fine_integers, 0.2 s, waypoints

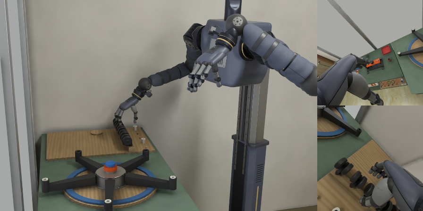R 321 -473 137, -1 -3 -100, 99 -12 0, 69, tips 15 5 124, 21 88 125, 4 89 125, -13 88 121, -28 91 108. L 439 330 509, 0 0 -100, -100 0 0, 96, tips 15 12 123, 21 -106 124, 4 -106 125, -13 -107 122, -28 -104 102. Base. Camera 1241 1353 796, -50 -82 -27, -86 52 2
32147,-47283,13719,23331,20733,-448,6895,1529,474,12392,2111,8838,12490,352,8900,12486,-1288,8829,12112,-2788,9100,10847,43948,32963,50878,22206,-22207,-10,9600,1505,1200,12308,2110,-10566,12423,399,-10620,12530,-1255,-10690,12154,-2815,-10437,10222,0,0,0

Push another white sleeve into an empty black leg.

26677,-45080,10922,22025,20788,-666,6921,1556,405,12392,2107,8841,12487,350,8884,12484,-1285,8844,12112,-2788,9103,10846,43971,32962,50881,22214,-22212,-2,9600,1503,1195,12310,2112,-10563,12425,399,-10616,12531,-1257,-10692,12153,-2816,-10434,10224,5,0,-3
